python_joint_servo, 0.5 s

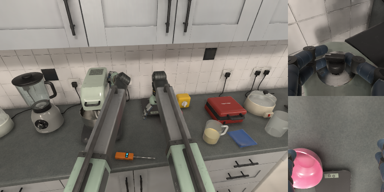R joints 0 103 228 0 -103 -90, 683 -170 166, 0 0 -100, 0 100 0, 126, tips 0 -75 146, 12 74 147, -12 74 147. L joints -14 101 272 -43 -51 29, 914 90 287, 83 34 -44, -51 15 -85, 25, tips 0 21 145, 12 -21 146, -12 -21 146. Torso joints 673. Camera 49 -12 747, 82 -11 -57, -13 -99 0
right.servo_j([0.000, 1.794, 0.228, 0.000, -1.794, -1.571])
right.gripper.move(0.126)
right.move_thumb(0.000, -0.075, 0.146)
right.move_index(0.012, 0.074, 0.147)
right.move_middle(-0.012, 0.074, 0.147)
left.servo_j([-0.242, 1.757, 0.272, -0.751, -0.888, 0.508])
left.gripper.move(0.025)
left.move_thumb(0.000, 0.021, 0.145)
left.move_index(0.012, -0.021, 0.146)
left.move_middle(-0.012, -0.021, 0.146)
torso.move(0.673)

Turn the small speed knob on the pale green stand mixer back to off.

left.servo_j([-0.247, 1.723, 0.256, -0.881, -0.786, 0.653])
left.gripper.move(0.010)
left.move_thumb(0.000, 0.012, 0.142)
left.move_index(0.012, -0.013, 0.144)
left.move_middle(-0.012, -0.013, 0.144)
